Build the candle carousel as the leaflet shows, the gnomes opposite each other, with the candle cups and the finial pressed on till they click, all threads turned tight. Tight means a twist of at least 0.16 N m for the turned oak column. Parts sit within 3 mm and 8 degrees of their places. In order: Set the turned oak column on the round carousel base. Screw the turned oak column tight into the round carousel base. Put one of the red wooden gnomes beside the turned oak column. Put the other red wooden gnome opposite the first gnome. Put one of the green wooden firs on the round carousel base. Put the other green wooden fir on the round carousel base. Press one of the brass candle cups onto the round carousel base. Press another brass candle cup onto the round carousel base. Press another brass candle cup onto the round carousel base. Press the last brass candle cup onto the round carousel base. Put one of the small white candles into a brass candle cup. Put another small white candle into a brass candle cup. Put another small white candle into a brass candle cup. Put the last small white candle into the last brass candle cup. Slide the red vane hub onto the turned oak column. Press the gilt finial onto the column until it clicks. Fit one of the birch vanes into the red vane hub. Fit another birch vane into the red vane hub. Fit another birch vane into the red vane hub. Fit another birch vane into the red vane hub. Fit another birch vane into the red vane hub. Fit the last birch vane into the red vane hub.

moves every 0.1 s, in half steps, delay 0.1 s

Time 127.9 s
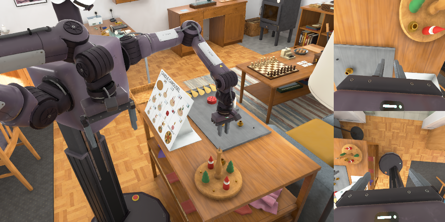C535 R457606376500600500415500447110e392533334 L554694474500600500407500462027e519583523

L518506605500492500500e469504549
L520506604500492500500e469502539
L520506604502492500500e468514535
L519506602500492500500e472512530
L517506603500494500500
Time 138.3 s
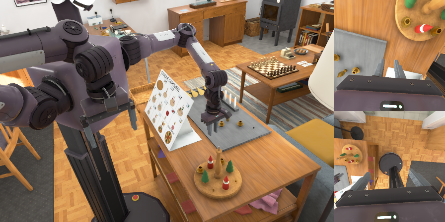C535 R457606375500600500415500447110e392533334 L542692474500600500415500448026e514587532

L540500592
L540500592
L539500590
L539502588
L536508582
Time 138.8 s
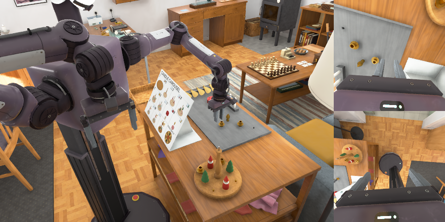C535 R457606376500600500415500447110e392533334 L554692500500600500415500447026e505587542

L531516571
L520524549
L509528525
L502516508
L498502502
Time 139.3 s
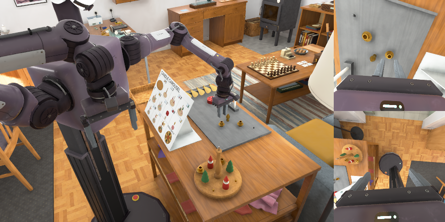C535 R457606376500600500415500447110e392533334 L561698514500600500415500447026e504588543

hold
hold
L498510498
L498526498e519500484
L498538498e520504479
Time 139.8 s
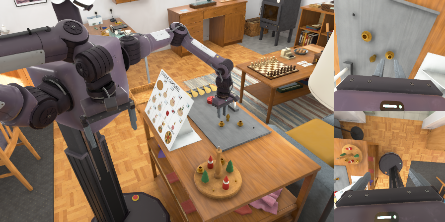C535 R457605376500600500415500447110e392533334 L561700515500600500415500447026e505589542

L499542496
L496542499
L496534499
L496524499
L498512498
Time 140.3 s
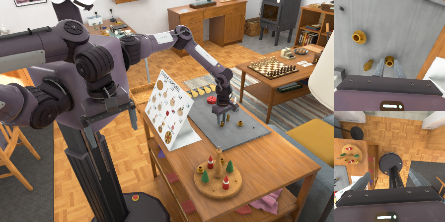C535 R457606376500600500415500447110e392533334 L561712514500600500415500447026e509591537

L498504500
hold
hold
L498500498502500500474
hold
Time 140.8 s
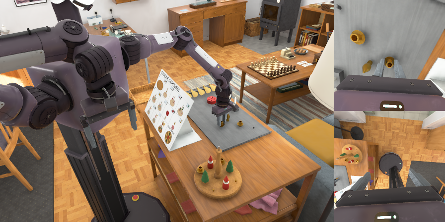C535 R457606376500600500415500447110e392533334 L561712514500600500415500447027e510592537

hold
hold
hold
hold
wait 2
L496484501
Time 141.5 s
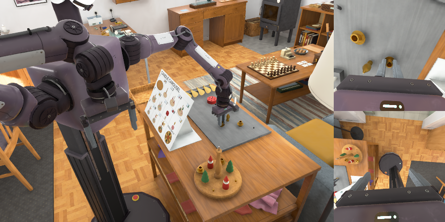C535 R457606376500600500415500447110e392533334 L561712514500600501415500447018e510592536

L495466497500498500500
L489450484500490500500
L477440466500480500500
L461446441500472500500
L449460421500468500500
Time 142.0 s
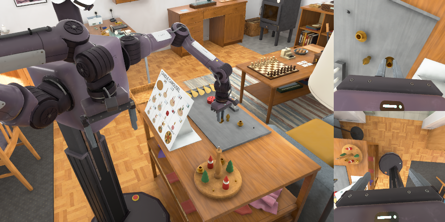C535 R457606376500600500415500447110e392533334 L557701509500600500421501438018e506589541

L443472414500468500500
L443478412500466500500
L443480412500466500500
L441480412500466502500e529498472
L442478410500466502500e535498462
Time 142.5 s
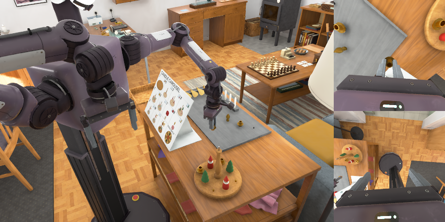C535 R457606376500600500415500447110e392533334 L542694485500600501445501417018e507589540

L446476409500466500500e538500455
L454478405500466500500
L463478401500466500500
L473480399500464500500
L483480397498464500500
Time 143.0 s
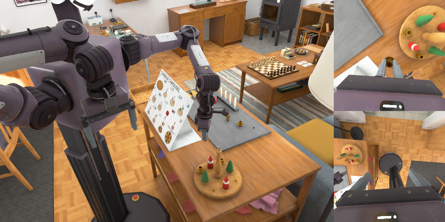C535 R457606376500600500415500447110e392533334 L530689458500600501475501403018e518589526

L491478396498466500500
L497478396500466500500e534498397
L499478396500466500500e528482390
L501478396500466500500e519480394
L501482398500466500500e510478392
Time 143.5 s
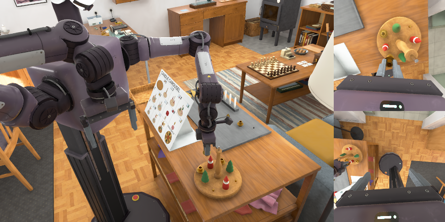C535 R457606375500600500415500447110e392533334 L529683429499600501508501400018e527589500

L501490398500466498500e502478391
L501516406498466498500e493492399
L500544422498466500500
L502566451500470498500
L500578480500472498500
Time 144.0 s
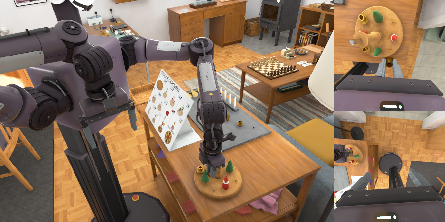C535 R456606375500600500415500447110e392533334 L529688403499600501540501408018e527587472

L500566498498478498500
L499548504498486500500
L499524504500492500500
hold
hold
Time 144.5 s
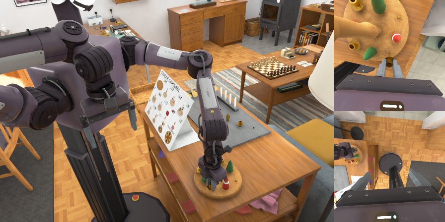C535 R457606375500600500415500447110e392533334 L529702402500600500553501415018e525597467

hold
hold
L499498504
L499498506
hold
hold
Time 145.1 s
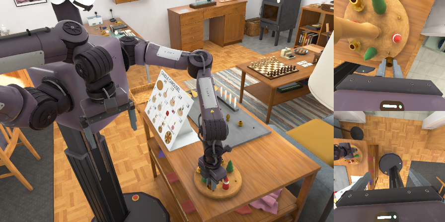C535 R457606375500600500415500447110e392533334 L529702402500600501553501415018e525597467

hold
L503504505
L508508509
L510510510
L510510510
L506510509
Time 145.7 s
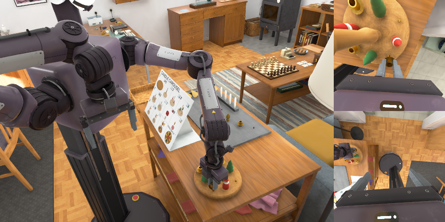C535 R457606375500600500415500447110e392533334 L531704404499600501553501415018e525598468

L501510506
L500510502
L498508500
L498506502
L498506502
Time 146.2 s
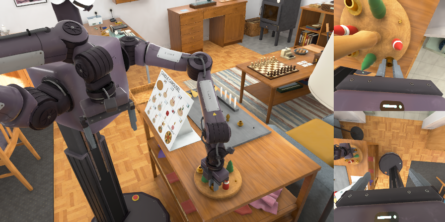C535 R457606375500600500415500447110e392533334 L532707404499600501553501415018e524599468

L498504502
hold
hold
hold
L498504502
L498512502
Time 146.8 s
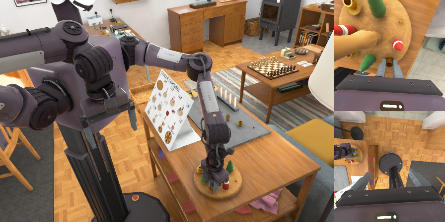C535 R457606375500600500415500447110e392533334 L532708405499600501553501415018e524600467

L498514502
L500514502
L500518502
L500520502
L500522502
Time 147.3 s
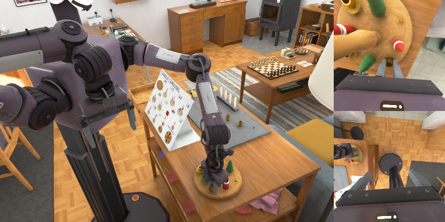C535 R456606375500600500415500447110e392533334 L532709405500600500553501415018e524601467

hold
L500524502
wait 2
L500512502500500500510
L500502502500500500509
L500500502
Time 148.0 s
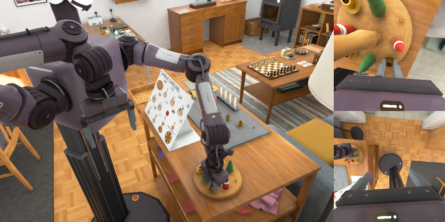C535 R456606375500600500415500447110e392533334 L532709405500600500553501415018e524601467

L500496502
L498478502
L496454503
L496428503
L498410502500498500500
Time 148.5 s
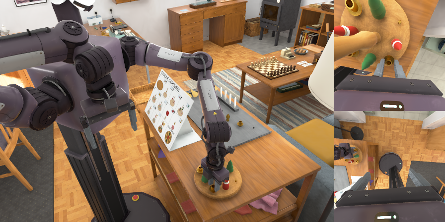C535 R457606375500600500415500447110e392533334 L532704404500600500553500415027e525599469

L500400502
L500398502500496500500e508428507
L505398505500496500500e500412502
L513404512500496502500e498416511
L537426529500494502500e496434519
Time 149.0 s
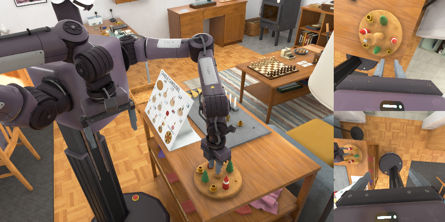C535 R457606375500600500415500447110e392533334 L533677405500600500556500417027e527581473

L562450544e498458529
L577484554500496500500e502490528
L581510557500496500500e503504526
L581524557500496500500
L581524555500496500500
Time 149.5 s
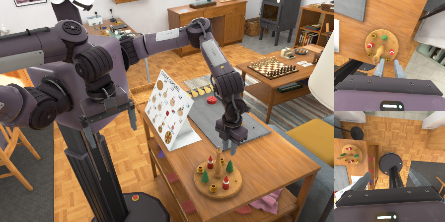C535 R457606375500600500415500447110e392533334 L550667416500600500559500419027e527571482

L581526557500494500500
L581524557500494498500
L579526557500496498500
L577526557500496498500
L571526565500496498500
